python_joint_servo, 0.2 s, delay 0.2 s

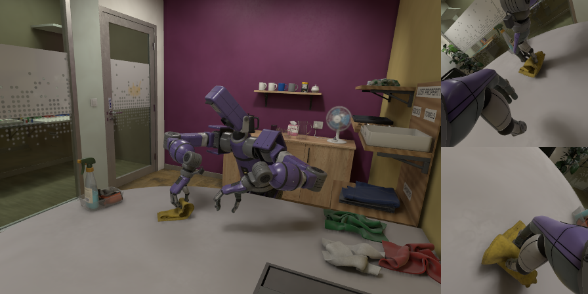R joints 130 18 -97 95 71 -85 96, 549 10 56, -24 7 -97, 93 -28 -25, 12, tips 16 34 124, 21 61 126, 4 62 125, -13 58 122. L joints 86 72 -41 107 105 -61 -32, 517 252 114, 10 -15 -98, -54 83 -18, 47, tips 15 -16 125, 21 -78 126, 4 -78 126, -12 -79 121. Torso joints 266. Base. Camera 1330 910 617, -74 -64 -22, -66 75 4
right.servo_j([2.273, 0.311, -1.700, 1.657, 1.231, -1.490, 1.674])
right.gripper.move(0.012)
right.move_thumb(0.016, 0.034, 0.124)
right.move_index(0.021, 0.061, 0.126)
right.move_middle(0.004, 0.062, 0.125)
right.move_ring(-0.013, 0.058, 0.122)
left.servo_j([1.499, 1.264, -0.715, 1.863, 1.840, -1.072, -0.561])
left.gripper.move(0.047)
left.move_thumb(0.015, -0.016, 0.125)
left.move_index(0.021, -0.078, 0.126)
left.move_middle(0.004, -0.078, 0.126)
left.move_ring(-0.012, -0.079, 0.121)
torso.move(0.266)
base.move(0.000, 0.000, 0.000)

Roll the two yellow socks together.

right.servo_j([2.224, 0.296, -1.626, 1.451, 1.424, -1.507, 1.487])
right.gripper.move(0.009)
right.move_thumb(0.015, 0.036, 0.124)
right.move_index(0.021, 0.060, 0.125)
right.move_middle(0.004, 0.060, 0.125)
right.move_ring(-0.013, 0.055, 0.122)
left.gripper.move(0.046)
left.move_index(0.021, -0.077, 0.125)
left.move_middle(0.004, -0.078, 0.125)
